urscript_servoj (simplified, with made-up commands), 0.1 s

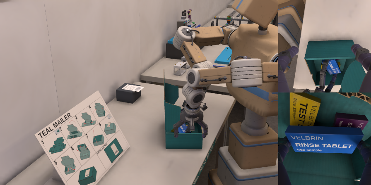R joints 99 -10 -120 106 -66 -22 111, 359 -43 848, 38 3 -92, -9 100 -1, 114, tips 0 -67 147, 0 64 147. L joints 109 31 -118 105 -52 19 -27, 380 160 924, -7 -30 -95, 97 -22 0, 98, tips 0 57 146, 0 -57 147. Torso joints 504. Base. Camera 762 1340 1662, -13 -91 -40, -99 16 -3
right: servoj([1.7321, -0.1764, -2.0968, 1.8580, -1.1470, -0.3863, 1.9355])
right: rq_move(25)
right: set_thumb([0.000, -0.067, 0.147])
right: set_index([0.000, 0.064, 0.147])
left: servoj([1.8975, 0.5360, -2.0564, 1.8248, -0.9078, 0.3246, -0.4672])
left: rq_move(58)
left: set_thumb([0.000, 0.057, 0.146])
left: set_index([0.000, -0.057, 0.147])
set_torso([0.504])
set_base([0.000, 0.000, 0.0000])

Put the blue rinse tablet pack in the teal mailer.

right: servoj([1.7079, -0.1767, -2.1146, 1.8463, -1.1365, -0.4110, 1.9271])
right: rq_move(55)
right: set_thumb([0.000, -0.057, 0.149])
right: set_index([0.000, 0.048, 0.149])
left: servoj([1.8972, 0.5357, -2.0559, 1.8252, -0.9079, 0.3234, -0.4649])
left: set_thumb([0.000, 0.058, 0.146])
